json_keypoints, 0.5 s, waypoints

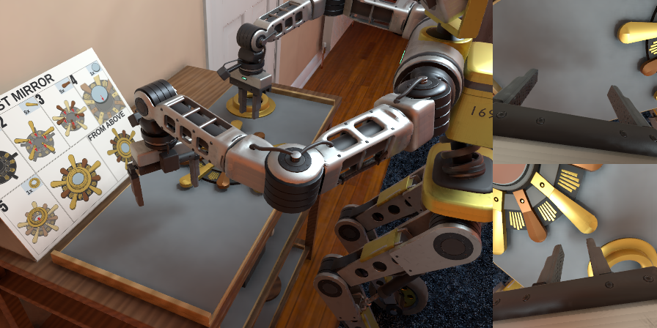R 478 7 848, 1 3 -100, 95 -33 0, 36. L 485 411 874, 0 0 -100, -59 -81 0, 110. Base. Camera 63 972 1457, 32 -73 -60, -91 -41 1
{"right": {"points": [476.3, 3.9, 968.4, 451.2, 16.2, 848.3, 504.6, -2.3, 848.6]}, "left": {"points": [484.4, 411.3, 994.5, 446.8, 358.6, 874.4, 523.0, 463.7, 874.6]}, "base": [0.0, 0.0, 0.000]}

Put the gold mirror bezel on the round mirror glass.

{"right": {"points": [485.2, -88.5, 960.4, 461.1, -74.1, 840.4, 509.7, -102.7, 840.4]}, "left": {"points": [484.7, 411.1, 994.4, 446.8, 358.5, 874.3, 523.0, 463.6, 874.4]}}
